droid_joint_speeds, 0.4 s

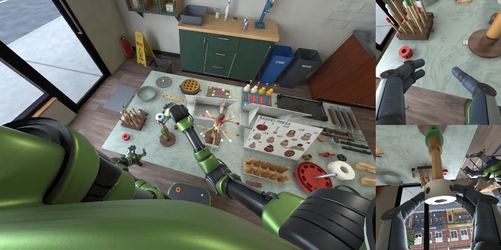R joints -45 19 95 -7 -60 -118, 496 268 349, -1 66 -76, -100 2 2, 50, tips 0 -31 144, 12 36 146, -12 35 147. L joints 70 -20 99 45 -95 -2, 326 428 130, 71 23 -66, 7 -96 -26, 52, tips 0 35 145, 12 -34 147, -12 -34 146. Torso joints 840. Base. Camera 99 15 1009, 49 10 -87, 20 -98 0

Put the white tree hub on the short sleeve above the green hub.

[0.00, -0.01, -0.04, -0.01, 0.04, 0.01, 0.72, 0.000, 0.000, 0.000, 0.000, 0.000, 0.000, 0.000, 0.000, 0.000, 0.00, 0.00, 0.00, 0.00, 0.00, 0.00, 0.59, 0.000, 0.000, 0.000, 0.000, 0.000, 0.000, 0.000, 0.000, 0.000, 0.000, 0.000, 0.000, 0.000]
